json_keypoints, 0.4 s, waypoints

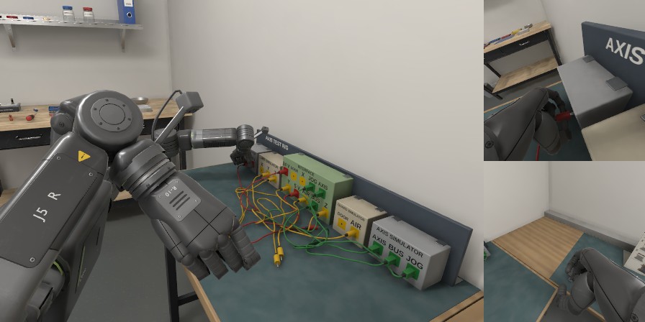R 442 -312 272, 40 27 -88, 56 -83 0, 13, tips 17 27 106, 17 67 107, 6 43 74, -10 41 66, -22 39 59. L 594 611 24, 31 13 -94, 39 -92 1, 2, tips 16 -35 105, 21 -58 107, 6 -45 62, -10 -43 56, -22 -42 51. Base. Camera 407 -646 531, 12 93 -35, 99 -12 2
{"right": {"points": [394.3, -343.8, 377.6, 432.7, -298.0, 272.2, 451.1, -325.1, 272.2], "thumb": [17.2, 27.1, 106.3], "index": [17.3, 66.7, 107.2], "middle": [5.8, 43.0, 74.0], "ring": [-10.2, 40.5, 65.7], "little": [-21.6, 38.9, 59.4]}, "left": {"points": [556.4, 596.2, 136.8, 598.0, 601.5, 23.8, 589.6, 621.4, 23.7], "thumb": [16.3, -35.0, 104.8], "index": [21.1, -58.0, 107.2], "middle": [6.5, -45.2, 62.3], "ring": [-9.9, -43.2, 55.6], "little": [-21.7, -41.5, 50.9]}, "base": [0.0, 0.0, 0.000]}

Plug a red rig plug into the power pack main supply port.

{"right": {"points": [395.4, -343.9, 377.2, 433.8, -298.1, 271.8, 452.0, -325.0, 271.8], "thumb": [17.2, 27.0, 106.4], "index": [16.9, 66.5, 107.1], "middle": [5.7, 43.1, 74.2], "ring": [-10.3, 40.6, 65.6], "little": [-21.3, 38.8, 59.5]}, "left": {"points": [547.6, 591.0, 137.1, 588.9, 596.8, 24.2, 581.2, 615.3, 24.0], "thumb": [19.8, -47.2, 98.4], "index": [21.0, -44.2, 99.0], "middle": [6.5, -44.5, 62.3], "ring": [-9.6, -42.6, 55.8], "little": [-21.2, -40.7, 51.0]}, "base": [0.1, 0.0, -0.001]}
